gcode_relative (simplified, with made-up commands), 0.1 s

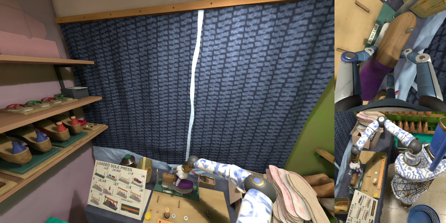R 599 -60 870, 34 35 -87, 88 -45 17, 41, tips 0 -39 147, 19 14 144, -19 13 144. Base. Head -13 21. Camera 31 130 1633, 91 -21 -36, -22 -97 0

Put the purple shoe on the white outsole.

G91 G1 X-0.1 Y-0.1 Z-0.9 A-0.1 B0.0 C0.3 S26.7
